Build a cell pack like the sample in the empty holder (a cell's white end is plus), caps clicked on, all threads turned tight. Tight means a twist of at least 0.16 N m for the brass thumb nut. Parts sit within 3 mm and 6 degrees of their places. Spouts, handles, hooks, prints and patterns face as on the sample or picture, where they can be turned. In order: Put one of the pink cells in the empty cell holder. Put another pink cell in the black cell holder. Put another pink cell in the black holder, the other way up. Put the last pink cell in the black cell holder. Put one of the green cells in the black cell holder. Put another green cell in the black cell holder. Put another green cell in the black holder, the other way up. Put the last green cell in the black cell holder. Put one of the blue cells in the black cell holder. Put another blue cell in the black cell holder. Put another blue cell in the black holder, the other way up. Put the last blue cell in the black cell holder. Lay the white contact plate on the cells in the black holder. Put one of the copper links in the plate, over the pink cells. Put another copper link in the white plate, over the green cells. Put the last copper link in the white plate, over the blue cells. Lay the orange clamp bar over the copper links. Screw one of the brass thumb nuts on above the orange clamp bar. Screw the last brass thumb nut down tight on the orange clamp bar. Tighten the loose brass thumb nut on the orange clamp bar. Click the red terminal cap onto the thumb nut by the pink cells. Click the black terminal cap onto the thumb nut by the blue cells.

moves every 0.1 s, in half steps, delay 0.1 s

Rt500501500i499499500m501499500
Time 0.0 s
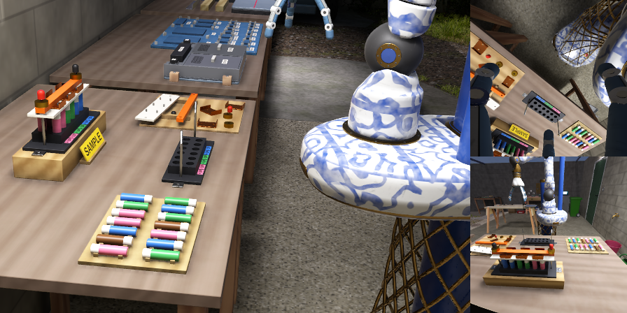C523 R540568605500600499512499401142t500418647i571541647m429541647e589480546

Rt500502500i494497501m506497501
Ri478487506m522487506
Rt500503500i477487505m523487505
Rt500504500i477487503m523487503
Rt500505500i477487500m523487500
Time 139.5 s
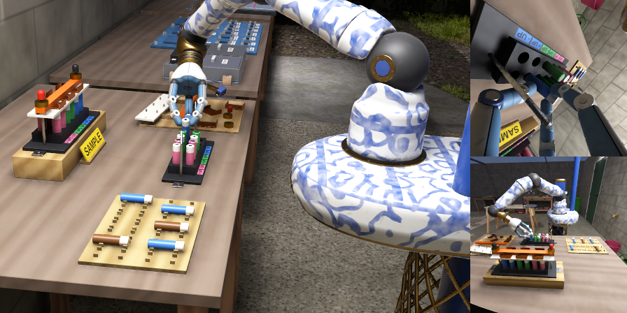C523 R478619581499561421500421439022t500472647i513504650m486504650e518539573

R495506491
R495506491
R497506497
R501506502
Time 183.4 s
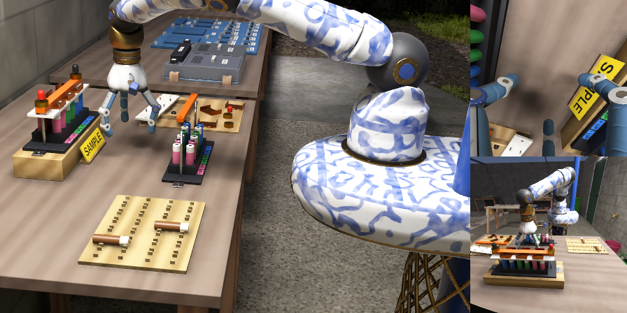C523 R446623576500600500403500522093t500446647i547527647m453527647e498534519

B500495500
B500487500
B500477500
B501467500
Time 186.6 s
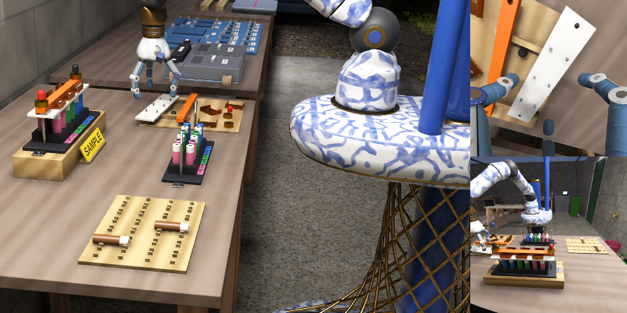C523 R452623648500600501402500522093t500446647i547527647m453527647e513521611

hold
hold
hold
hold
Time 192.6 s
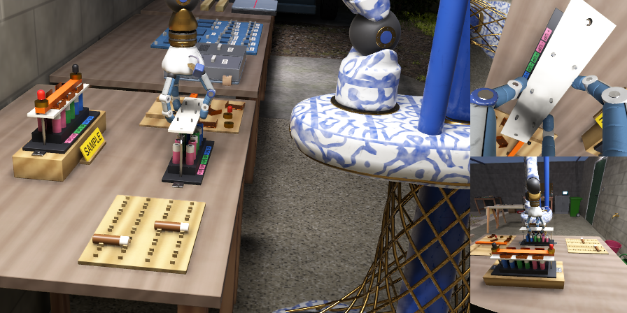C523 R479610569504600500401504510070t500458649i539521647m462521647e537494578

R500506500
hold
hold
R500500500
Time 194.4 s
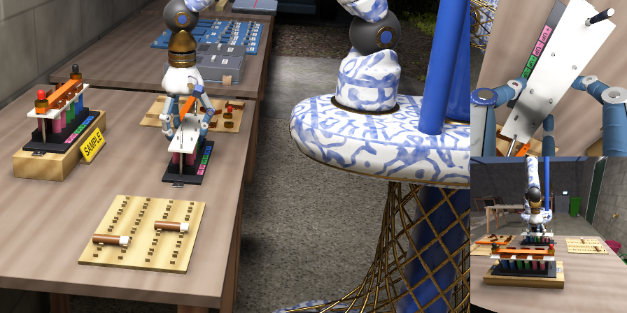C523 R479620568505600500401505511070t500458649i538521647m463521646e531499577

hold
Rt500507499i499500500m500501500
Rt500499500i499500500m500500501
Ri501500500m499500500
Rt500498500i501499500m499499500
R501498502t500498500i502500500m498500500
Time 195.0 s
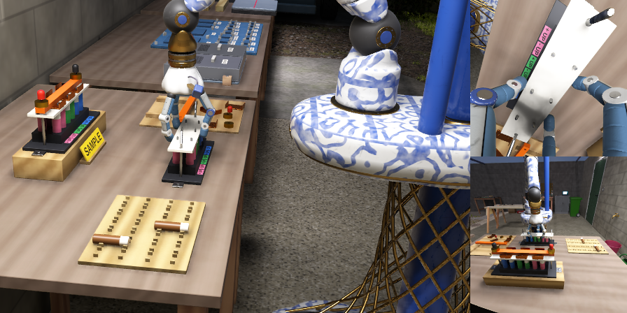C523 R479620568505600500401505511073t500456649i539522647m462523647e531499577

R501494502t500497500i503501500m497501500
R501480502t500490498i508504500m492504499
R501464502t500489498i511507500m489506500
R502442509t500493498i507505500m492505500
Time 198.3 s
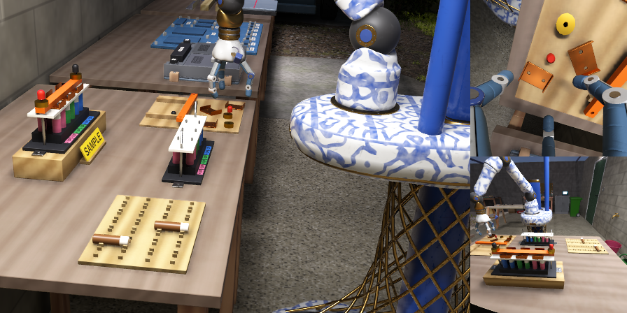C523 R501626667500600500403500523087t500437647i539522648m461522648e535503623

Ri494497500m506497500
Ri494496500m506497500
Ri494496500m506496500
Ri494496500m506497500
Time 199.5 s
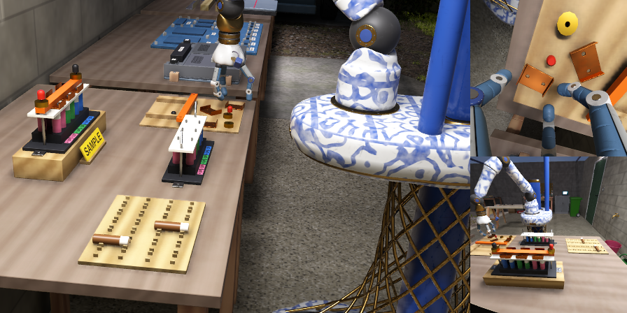C523 R502629667500600500403500523057t500435647i519511647m481511647e534505625

R499514498
R502510499m501499500
R502506499
hold
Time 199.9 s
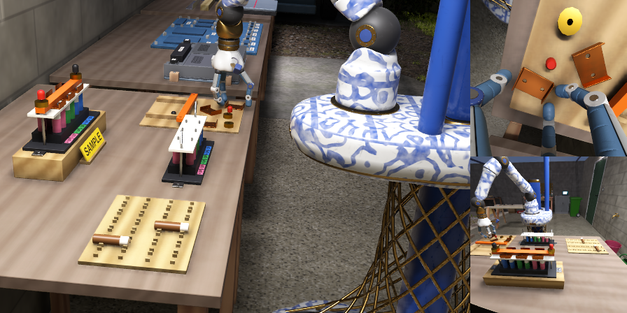C523 R502633667500600500403500523053t500435647i517510647m483510647e532507626

hold
Rt500511500i496498500m504498500
Rt500515501
Rt500506502
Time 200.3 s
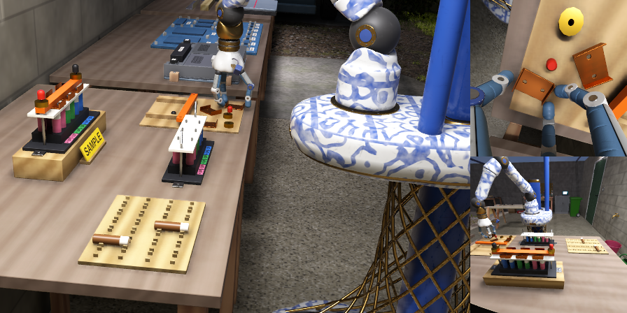C523 R502633667500600500403500523043t500444647i514508647m486508647e532507626

Rt500504502i497498500m504498500
Rt500505502i497497500m503497500
Rt500505502i497496500m503496500
Rt500506502i498496500m502495500
Rt500506502i498495500m502495500
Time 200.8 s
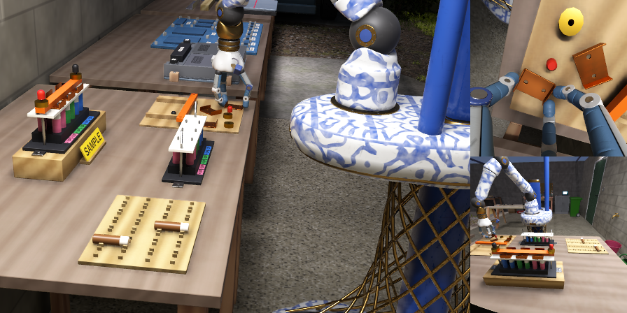C523 R502633667500600500403500523041t500445650i513508648m488508648e532507626

Rt500509502i498495500m502495500
Rt500509501i497494499m503494499
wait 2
R500490500
R499474496
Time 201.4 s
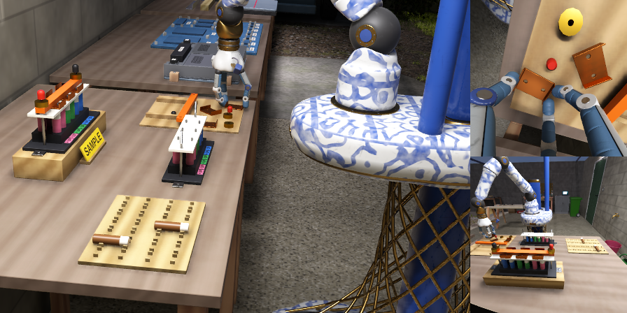C523 R502632667500600500403500523040t500445652i512507650m488507650e533507626

R496460480
R489450458
R480448428500498500500
R476450404500496500500
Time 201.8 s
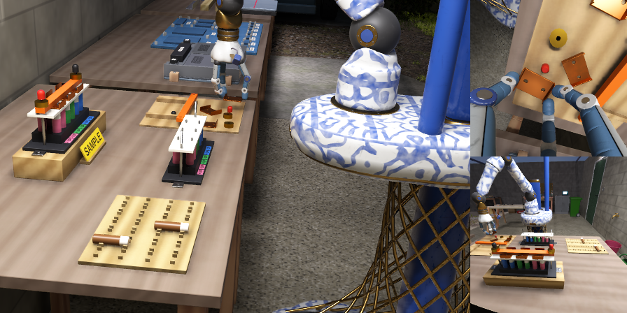C523 R499623658500600500403500522040t500445652i512507650m488507650e536500617

R472454389
R469454386497496500500
R471454385497496500500
R471454385500496500500
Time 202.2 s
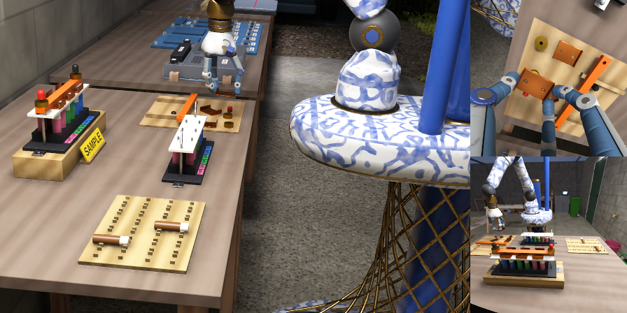C523 R494613634500600500402500520040t500445652i512507650m488507650e541492603

R468454384500496500500
R468458384497496500500
R468466382497496500500
R469476376497496500500
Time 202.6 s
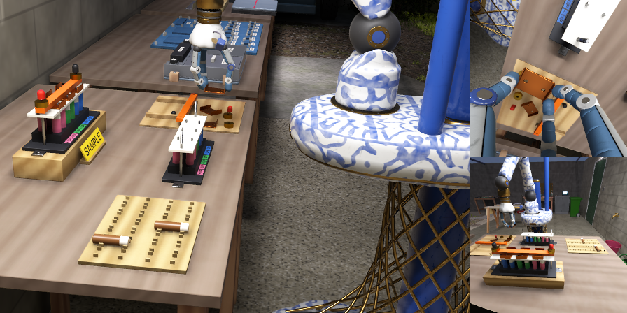C523 R487604609500600500401500517040t500445652i512507650m488507650e547488592

R466488373500494500500
R465496371500494500500
R465500368498496501500
R467500367498496501500
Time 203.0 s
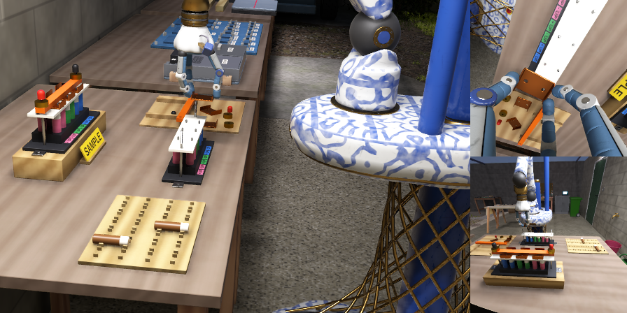C523 R480602581500600501401500513040t500445652i512507650m488507650e544490583

R470506377497496500500
R474516395497496500500
R479532424498496501500
R488542453
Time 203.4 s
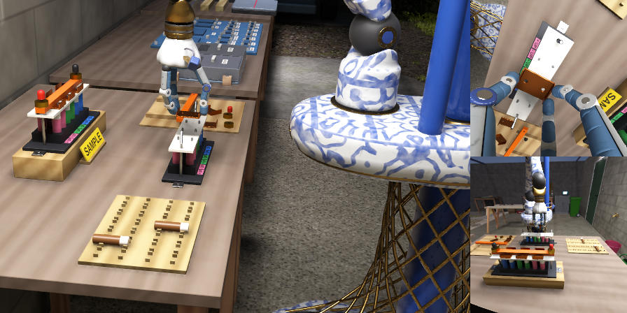C523 R475606558501600501401501510040t500445652i512507650m488507650e538495574

R492538478498498501500
R497530493
R499516498
hold
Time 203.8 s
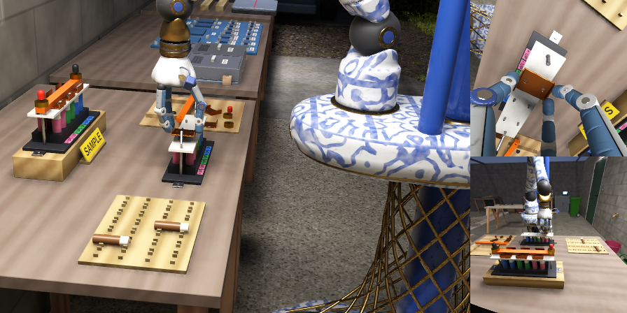C523 R474612555500600500400500510040t500445652i512507650m488507650e534498571

hold
R503502500
R504504499
R504504499502500499500
R500504500
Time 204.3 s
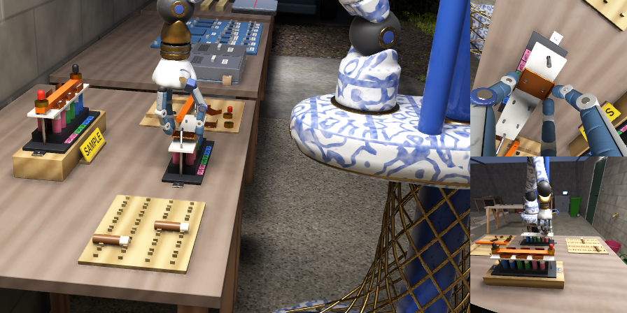C523 R474613555500600500400500510040t500445652i512507650m488507650e534498571

R500506500
R500508500
R500508500
R500508500
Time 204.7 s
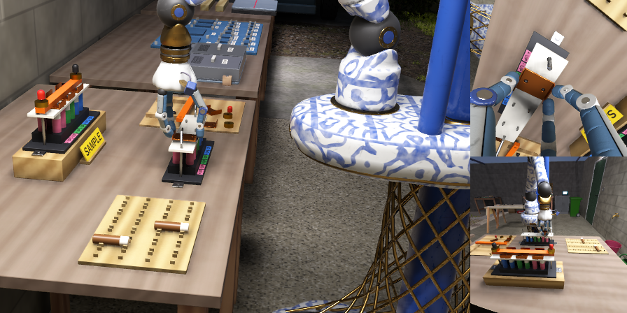C523 R474615555501600501400501510040t500445652i512507650m488507650e533499571

R501506502
hold
R500502500
hold
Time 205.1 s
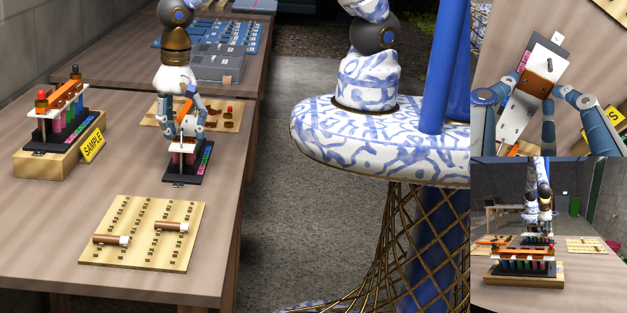C523 R474616555501600501400501510040t500445652i512507650m488507650e532499571

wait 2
Rt500489498i502501500m497502500
Rt500487498i504502500
Rt500487498m497503500
Rt500487497i504502500m496502500
Rt500490497i501500500m496502500
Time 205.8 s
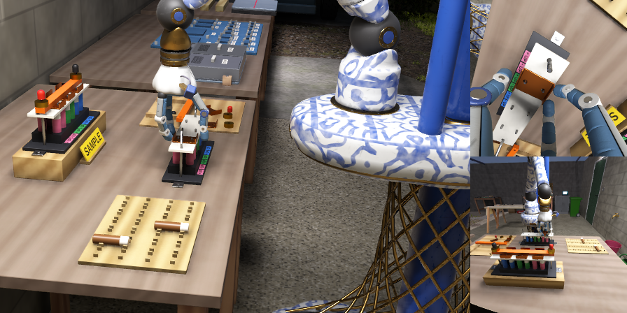C523 R474616555501600501400501510053t500431650i515509649m485509650e532499570

Rt500496498i500500499m496502500
Rt500502499i501501499m497501499
Rt500504500m499500499
Rt500505500i501501499m501500499
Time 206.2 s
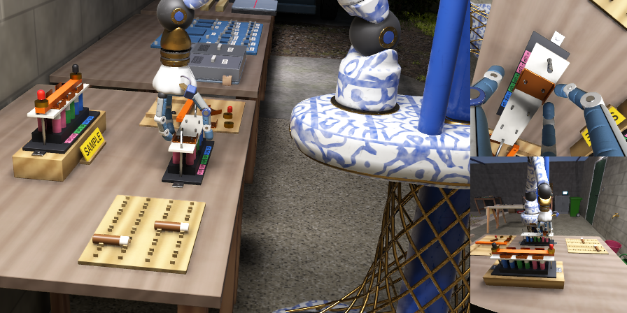C523 R474616555501600501400501510060t500426647i516509649m481511649e532499570

Rt500506500i500500499m502499499
Rt500506499m502499498
Ri500500499
R500498500
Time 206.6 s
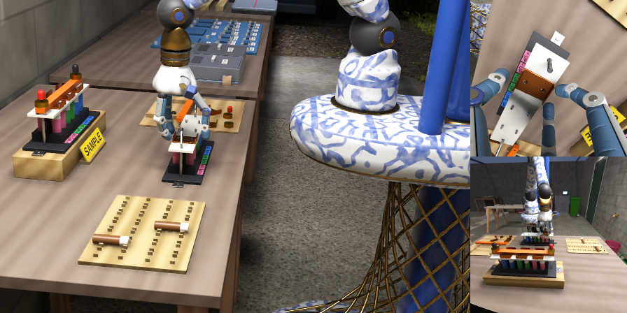C523 R474616555501600501400501510054t500434647i517509647m483510647e532499570

R498492501
R498482501500498500500
R499464506500492500500
R503448513500482500500
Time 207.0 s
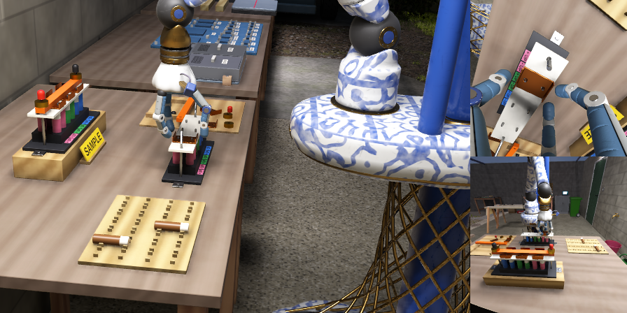C523 R474614555501600501400501509053t500435646i517510647m484510647e533499571

R512444537502462499500
R518448563502442499500
R520466592499430498500
R525484614499422498500
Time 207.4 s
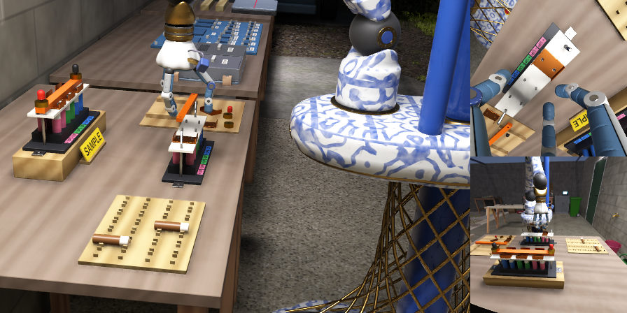C523 R476603562500600501402500482053t500435646i517510647m484510647e540493578

R528496624502418499500
R530500623502418499500
R530502623502418499500
R528504624502418499500
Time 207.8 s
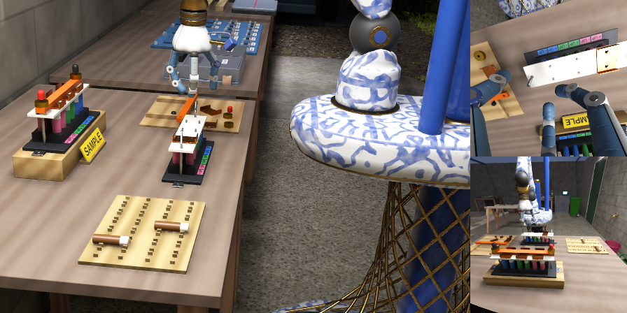C523 R482601588499600500429500430053t500435646i517510647m484510647e546489590

R527516619502418499500
R526528615502420499500
R527540609502422499500
R526548605502422499500e482520554
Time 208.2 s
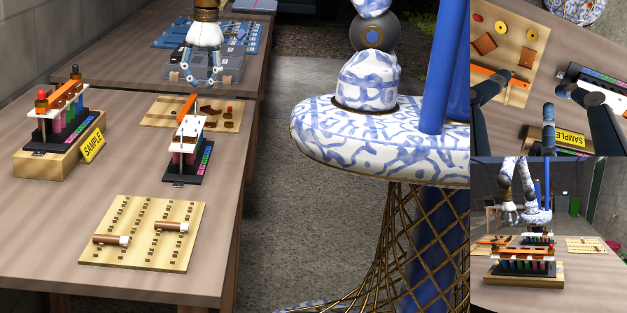C523 R488606617499600500488499401053t500435646i517510647m484510647e547489605

R524552602502422499500
R521552596502426499500
R520552585502434499500
R517550569503444500500
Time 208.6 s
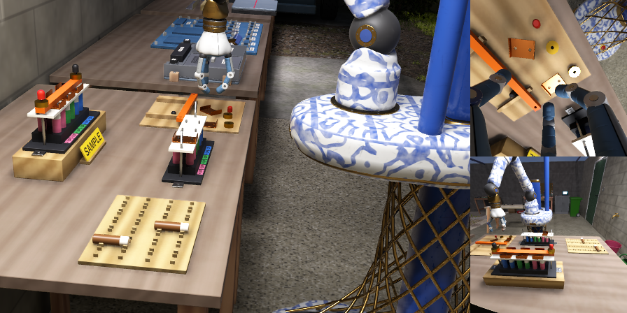C523 R493617638500600499543499410053t500435646i517510647m484510647e543496619

R512540547503458500500
R508530529503470500500
R504516515500484500500
hold
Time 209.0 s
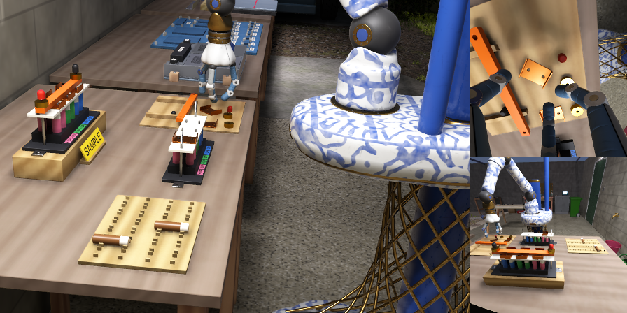C523 R495625647500600500566500425053t500435646i517510647m484510647e542500626

hold
R499498498
hold
hold
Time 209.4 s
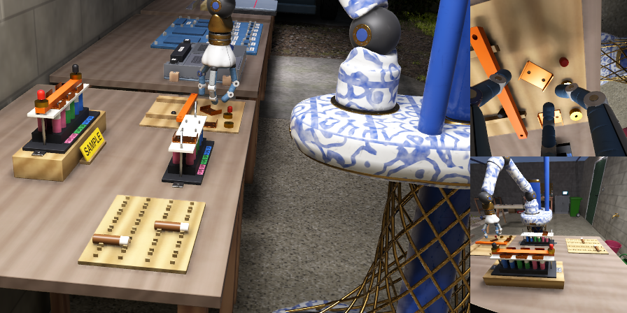C523 R495625648500600500567500426053t500435646i517510647m484510647e542500626

R501512502
R504526502
R501530502500502500500
R503528500
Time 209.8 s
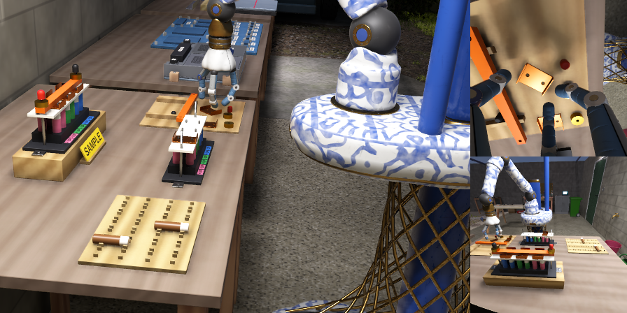C523 R496629648500600499567499425053t500435646i517510647m484510647e540502628

R500522500
R500516500
R498508501
R498504501
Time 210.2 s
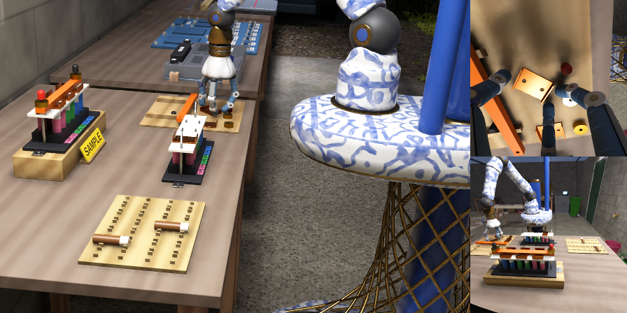C523 R496633648500600499566499425053t500435646i517510647m484510647e539504629

hold
hold
hold
Rt500515501i496498501m504498501
Rt500511502
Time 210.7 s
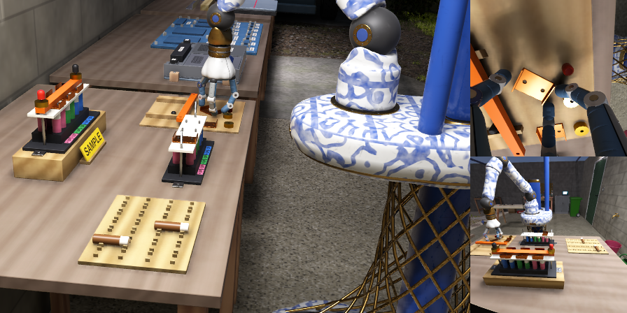C523 R495633648500600500566500425053t500435646i517510647m484510647e538505629

Rt500505502
Rt500504502i497498500m503498500
Rt500505502i497497500m503497500
Rt500505502i497497500m503496500
Rt500506502i497496500
R500502500i496495499m503495499
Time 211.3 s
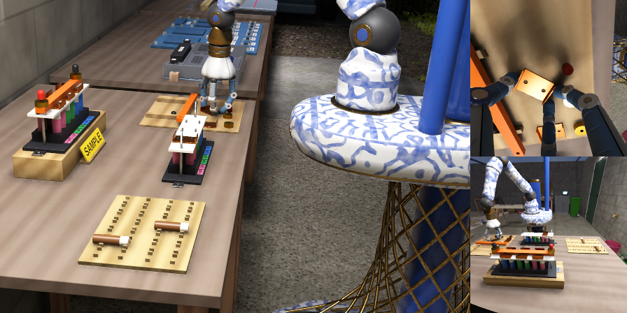C523 R495633648500600500566500425040t500445651i512507649m488507649e538504629

Rt500508502m503495499
Rt500508501
Ri498496499
hold
R500500500
R500490500
R499474496500504500500
R495456481500516500500
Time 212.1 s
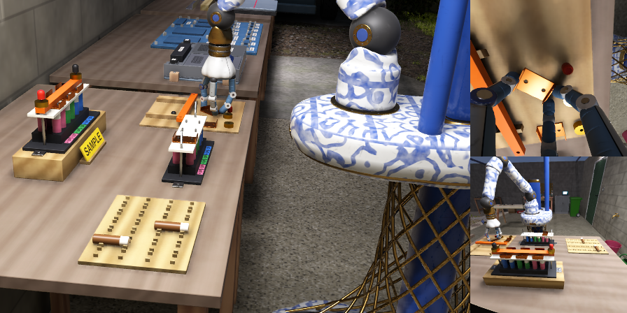C523 R495632648500600500566500425040t500445652i512507650m488507650e540503628

R490444462500532500500
R482440437500556500500
R478438412500576500500
R473436401500588500500
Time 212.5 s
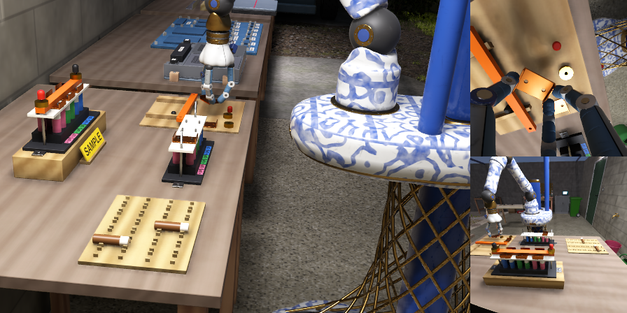C523 R493622640500600500546500411040t500445652i512507650m488507650e542497620

R472438396500590500500
R471440395498592501500
R471444392498594501500
R472460389498592501500
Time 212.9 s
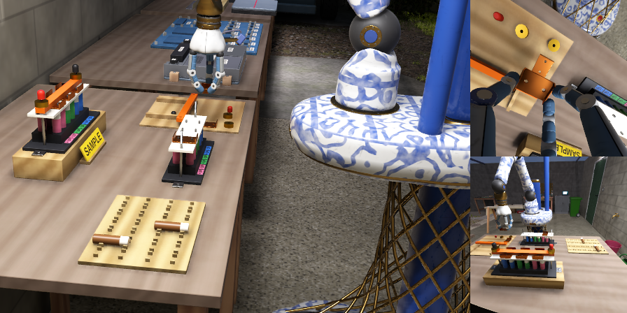C523 R488608618500600501481501402040t500445652i512507650m488507650e545490602

R468476382498594501500
R467490377497596500500
R466498378498596501500
R470508387498590501500
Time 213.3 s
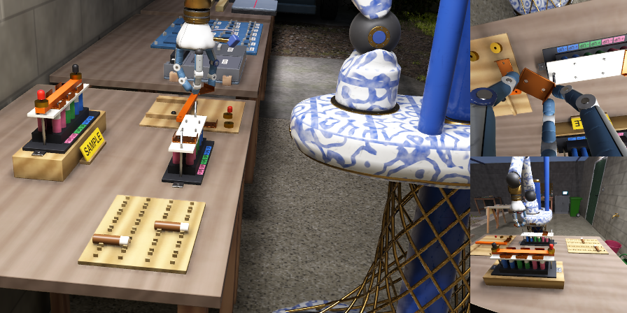C523 R481602589500600500417500444040t500445652i512507650m488507650e544490587

R475516402498582501500
R482530430498570501500
R488542456498554501500
R494540479498534501500
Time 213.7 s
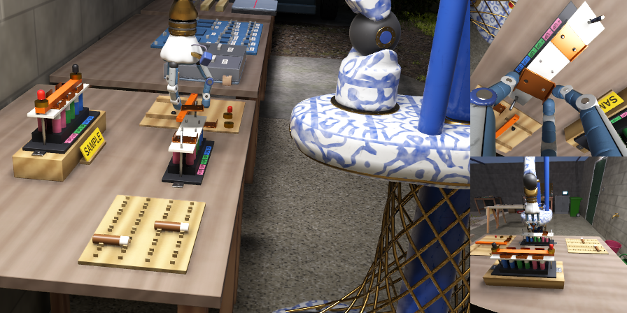C523 R476607571501600501400501497040t500445652i512507650m488507650e537494578

R498528494498518501500
R502514499
R500504500
R500500500
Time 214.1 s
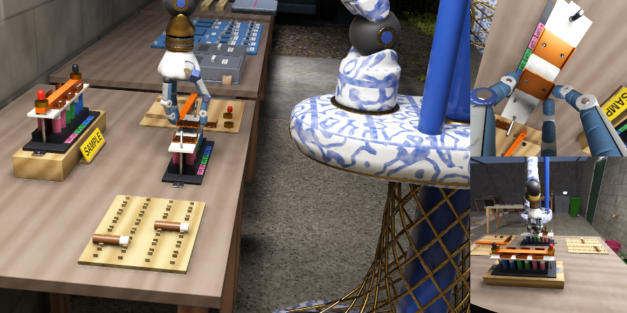C523 R475612569500600500400500509040t500445652i512507650m488507650e535496576

hold
hold
R500504500500502500500
R500508500499502498500
R500508500
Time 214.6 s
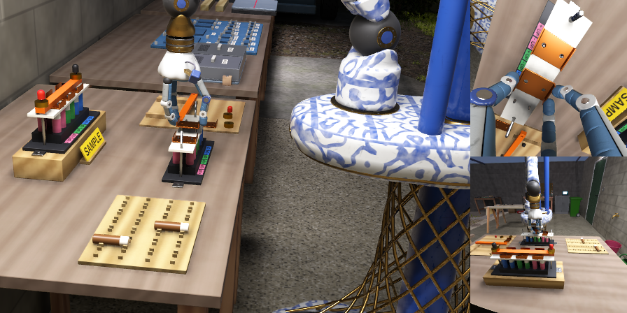C523 R475613569500600500400500510040t500445652i512507650m488507650e535496576

R501506502499500498500
R501506502
R500506500
R500508500
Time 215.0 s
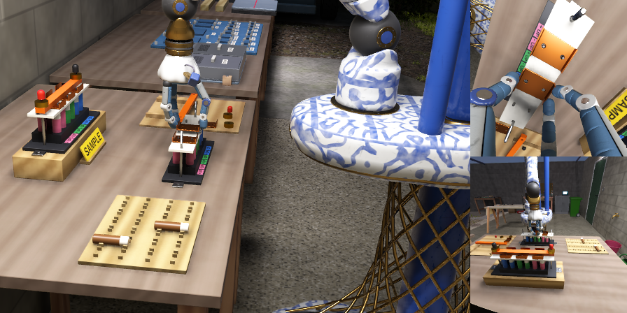C523 R475615569501600499401501510040t500445652i512507650m488507650e534497576

R500508500
hold
R500502500
R500502500
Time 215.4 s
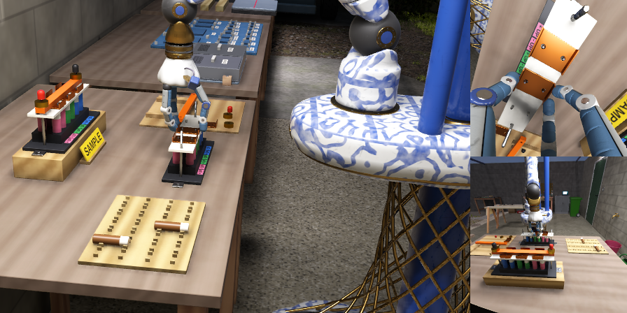C523 R475616569501600499401501510040t500445652i512507650m488507650e533498576

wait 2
Rt500487498i504501500m496502500
hold
Rt500487498i504501500m496501500
Rt500488497i504502500m496502500
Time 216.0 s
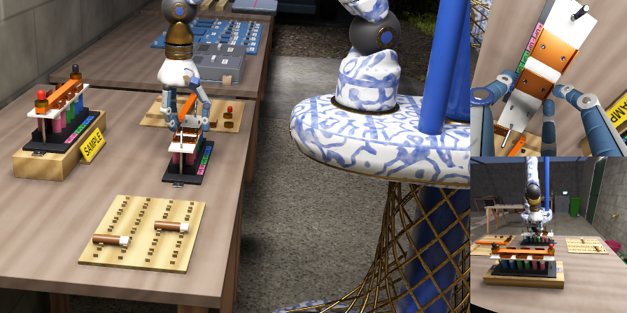C523 R475616569501600499401502510048t500436650i514508650m486508649e533498576

Rt500496498i503503500m496502500
Rt500499498i503503500
Rt500502499i502502499m498501499
Rt500504499m500501499
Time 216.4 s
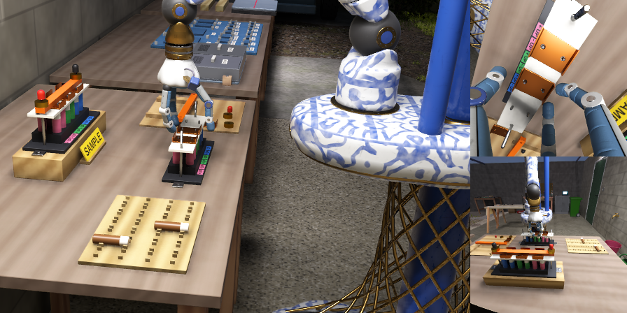C523 R475616569501600499401501510060t500429647i519511649m481510649e533498576

Rt500505500i500500499m501500499
Rt500505499i499499498m502499498
Ri498499498
Rt500502500
R501498502
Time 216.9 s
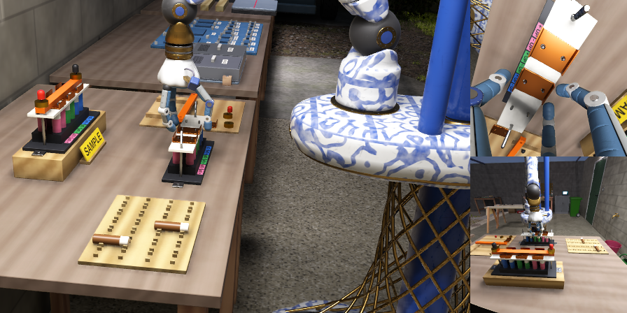C523 R475616569501600499401501510053t500435646i517510647m483510647e533498576

R498492501
R498480501500502500500
R500462503500512500500
R505448509500528500500
